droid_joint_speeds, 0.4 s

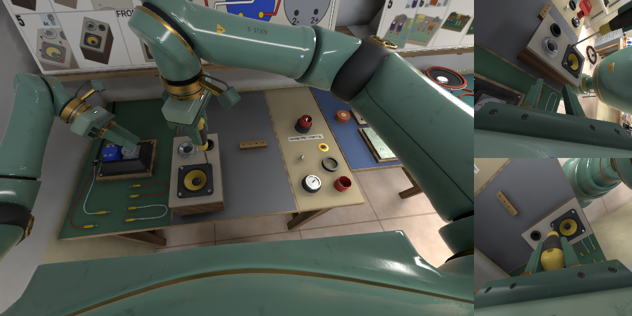R joints 89 2 -78 95 -142 130 154, 387 57 277, 0 -1 -100, -95 32 0, 31. L joints 38 38 -14 83 150 -144 -163, 445 267 186, -25 -70 -67, -83 -20 52, 40. Torso joints 358. Base. Head -5 59. Camera 126 -6 596, 51 -4 -86, -9 -100 0

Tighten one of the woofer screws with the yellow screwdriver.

[0.04, 0.01, 0.00, 0.01, 0.04, 0.00, -0.07, 0.99, 0.00, 0.00, 0.00, 0.01, 0.00, 0.00, 0.00, 0.64, 0.000, 0.000, 0.000, 0.000, 0.00, 0.00]
